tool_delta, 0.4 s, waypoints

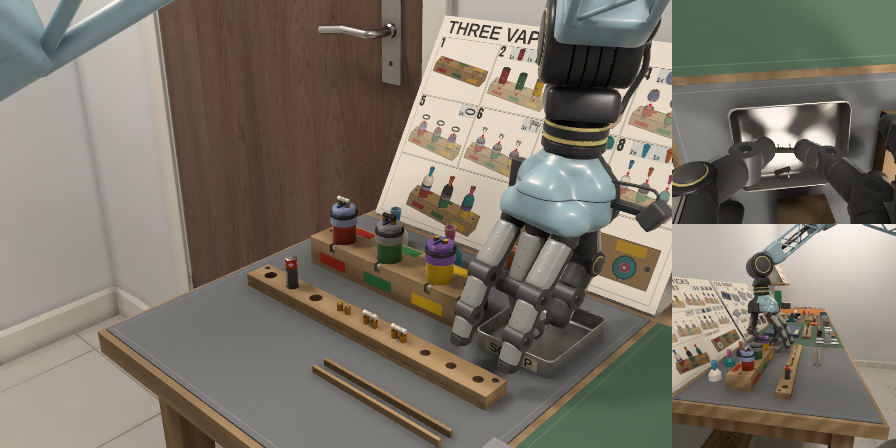R 205 416 675, -6 100 -4, -78 -8 -62, 16, tips 0 -20 176, 30 94 176, 0 20 178, -30 95 176. Camera 448, -1 42 91, 100 3 0

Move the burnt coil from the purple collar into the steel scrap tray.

R499503487500500500504t500498500i500500500m500501500r500500500
